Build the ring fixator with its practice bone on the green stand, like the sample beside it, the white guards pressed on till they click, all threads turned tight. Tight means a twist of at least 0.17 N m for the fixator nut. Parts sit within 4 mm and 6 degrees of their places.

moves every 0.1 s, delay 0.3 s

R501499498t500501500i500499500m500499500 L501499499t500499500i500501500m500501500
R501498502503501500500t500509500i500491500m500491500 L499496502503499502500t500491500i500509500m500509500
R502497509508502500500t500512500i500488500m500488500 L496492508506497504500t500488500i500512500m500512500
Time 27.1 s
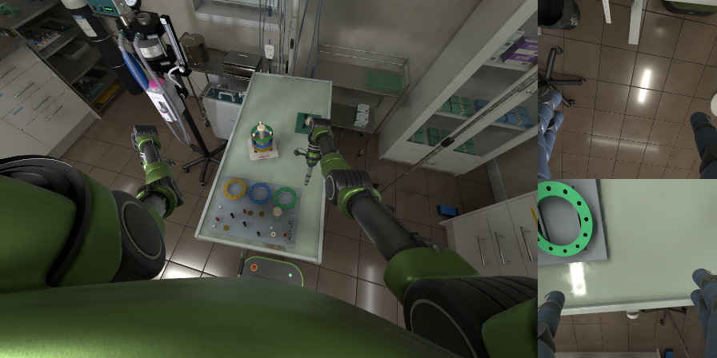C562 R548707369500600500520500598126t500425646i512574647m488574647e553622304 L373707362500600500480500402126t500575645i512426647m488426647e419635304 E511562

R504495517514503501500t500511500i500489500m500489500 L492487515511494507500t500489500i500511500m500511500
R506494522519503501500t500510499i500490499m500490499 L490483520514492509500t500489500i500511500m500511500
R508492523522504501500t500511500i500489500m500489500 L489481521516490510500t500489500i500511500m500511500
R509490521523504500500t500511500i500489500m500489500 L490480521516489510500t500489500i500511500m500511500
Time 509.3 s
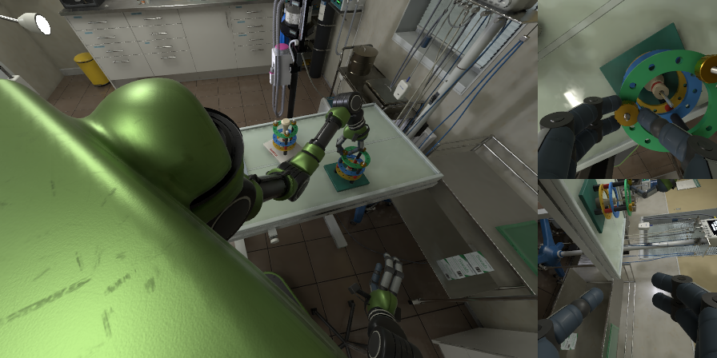C556 R584653273547517587508401515049t500466645i512533646m488533646e519644153 L584660390499600501585501447015t500518645i512486646m488487646e517628334 E552557

L499499499500501500500t500504500i500497500m500497500
L499499499500478500500t500505500i500496500m500496500
L499500499500455500500t500505500i500492500m500491500
L499499499500439500500t500503500
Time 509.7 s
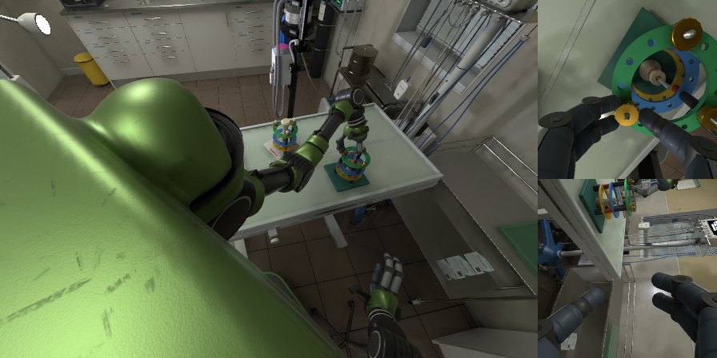C556 R583653273547517587508401515049t500466645i512533646m488533646e519644153 L584660389500600500569500427019t500520645i512483647m488484646e518624337 E552557

L499499498500433500500t500496501i500506500m500504501
L500499498501432499500t500496501i500506500m500504501
L500499498501435499500t500496500m500505500
L501499499501452499500t500494500i500506500m500506500
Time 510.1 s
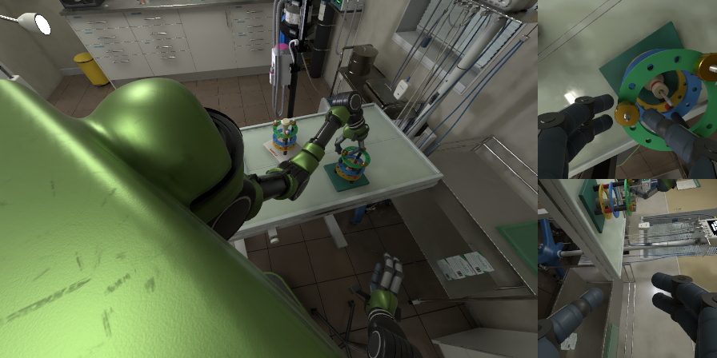C556 R583653273547517587508401515049t500466645i512533646m488533646e519644153 L584660390499600500596501471031t500525645i512477647m488477646e515630332 E552557

L501498499500472499500t500497500i500506500m500506500
Lt500499500i500501500m500506500
L499499499500500500500t500497499i500503499m500502499
L499500499500522501500t500493498i500505498m500503498
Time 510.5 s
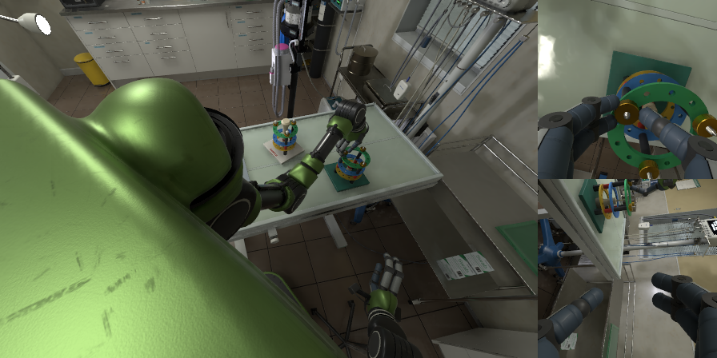C556 R583653274547517587509401515049t500466645i512533646m488533646e519644153 L584660390500600500591500540019t500519646i512484647m488484647e513637324 E552557

L499500499500545501500t500490496i500508497m500505497
L499499500500561500500t500492497i500507497m500504498
L499499500500567499500
L499499500500568499500i500508497m500505498
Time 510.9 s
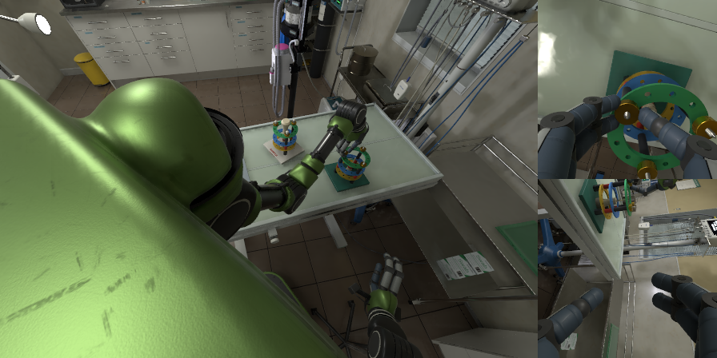C556 R584653274547517587508401515049t500466645i512533646m488533646e519644153 L584660389499600500597501524017t500519646i512485647m488485647e513636326 E552557

L499499500499565499500t500494498i500506498m500504499
L500498499499549500500t500498500i500502500m500501500
L500498499499529500500t500501500i500499500m500499500
L500499499500512500500t500502500i500498500m500498500
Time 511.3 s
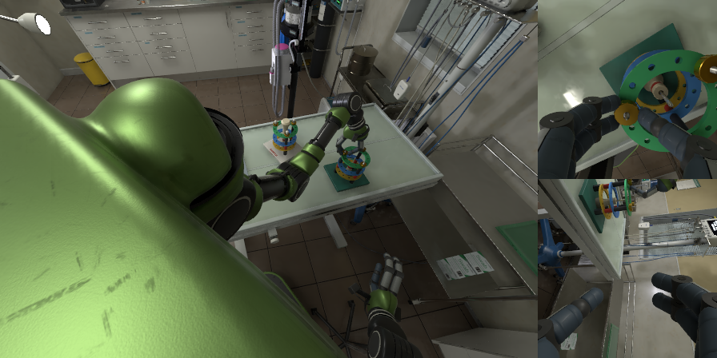C556 R584653274547517587508401515049t500466645i512533646m488533646e519644153 L584660390500600501585501447016t500518645i512485647m488485646e516628334 E552557

L499499499500504500500t500504500i500497500m500497500
Lt500504500i500496500m500496500
Lt500505500i500493500m500493500
Lt500503500i500494499
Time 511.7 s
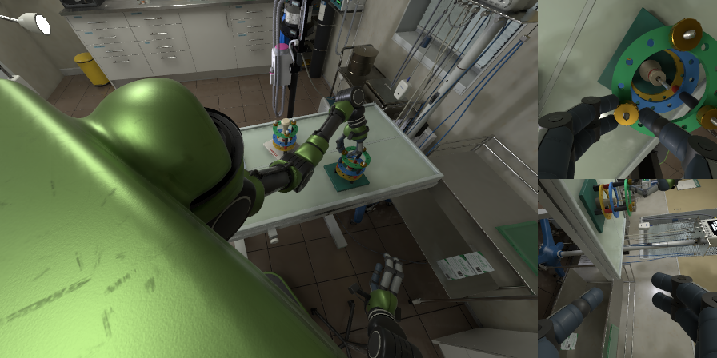C556 R583653273547517587508401515049t500466645i512533646m488533646e519644153 L584660389500600501568500427021t500521646i512482647m488483647e518624337 E552557

Li500496499
L500499499500496500500
L500499499500477500500
L499499499500455500500
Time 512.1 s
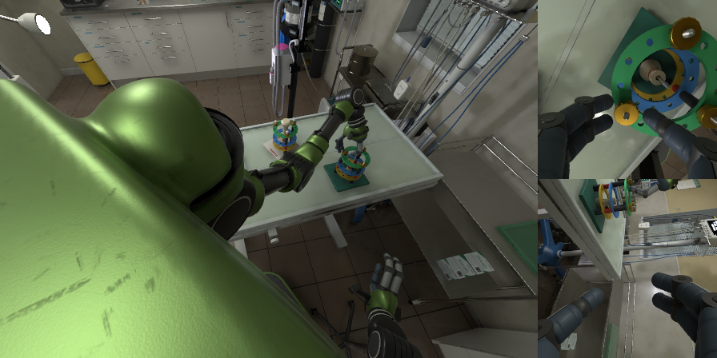C556 R583653273547517587508401515049t500466645i512533646m488533646e519644153 L584660389500600501568500427031t500525646i512476647m488477647e519624337 E552557

L499500499500439500500
L499499498500434499500t500495500i500504500m500505500
L500499498501433499500i500505500m500506500
L500499498501436499500t500495500
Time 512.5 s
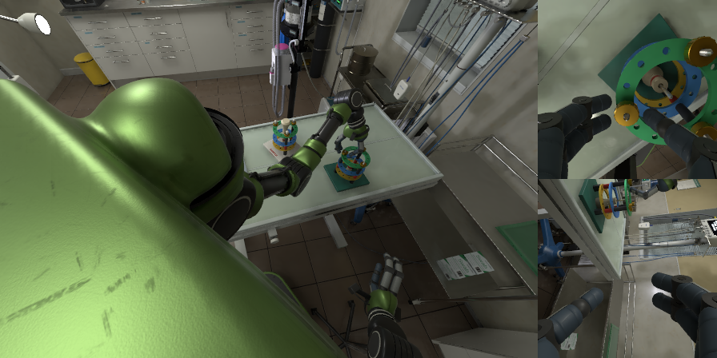C556 R583653273547517587508401515049t500466645i512533646m488533646e519644153 L584660390499600500593501462032t500525646i512476647m488476647e515630332 E552557

L500499499501452499500t500495500i500505500m500506500
L500499499501472499500t500499500i500505500m500506500
L500499499500488500500i500505500m500506500
L500499499500500500500t500501500i500505500m500506500
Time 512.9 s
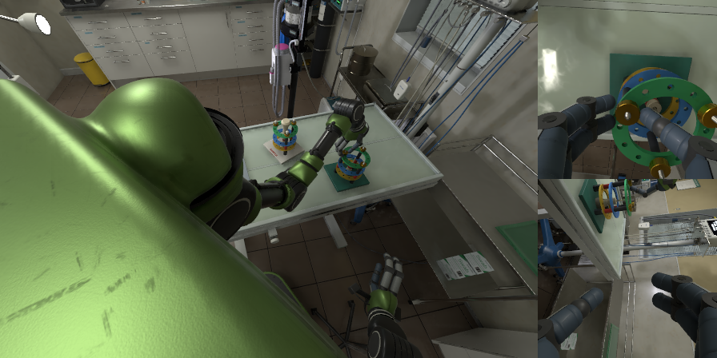C556 R584653274547517587508401515049t500466645i512533646m488533646e519644153 L584660390500600500595500530023t500520646i512480647m488482647e513636326 E552557

L499499499500522500500t500499500i500501500m500502500
L499500499500545500500t500495498i500502499m500503498
L499500500500561500500t500491497i500504498m500504498
L499499500500567500500t500489496i500507497m500505497
